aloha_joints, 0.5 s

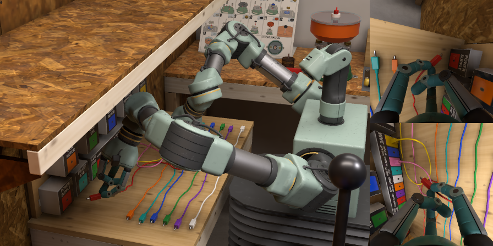R joints 126 5 -102 107 -121 110 95, 469 -5 78, 49 -24 -84, -69 49 -54, 13, tips 0 28 101, 8 2 145, -7 2 143. L joints 128 38 -120 103 -125 104 67, 559 295 69, 37 35 -86, 66 55 51, 14, tips 0 -28 100, 7 -4 143, -7 -4 143. Torso joints 46. Base. Camera -33 1433 846, 28 -86 -42, -95 -30 -1
[2.240, 0.667, -2.088, 1.805, -2.188, 1.813, 1.161, 0.10, 0.000, -0.028, 0.100, 0.007, -0.004, 0.143, -0.007, -0.004, 0.143, 2.208, 0.092, -1.788, 1.871, -2.104, 1.926, 1.659, 0.09, 0.000, 0.028, 0.101, 0.008, 0.002, 0.145, -0.007, 0.002, 0.143, 0.046, 0.000, 0.000, 0.000]

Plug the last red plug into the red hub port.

[2.174, 0.836, -2.017, 1.757, -2.072, 1.514, 0.649, 0.00, 0.000, -0.028, 0.100, 0.001, -0.005, 0.141, 0.001, -0.002, 0.139, 2.014, 0.019, -1.774, 1.503, -2.156, 1.559, 1.211, 0.00, 0.000, 0.028, 0.101, -0.001, 0.002, 0.141, 0.002, 0.000, 0.138, 0.046, 0.000, 0.000, 0.000]
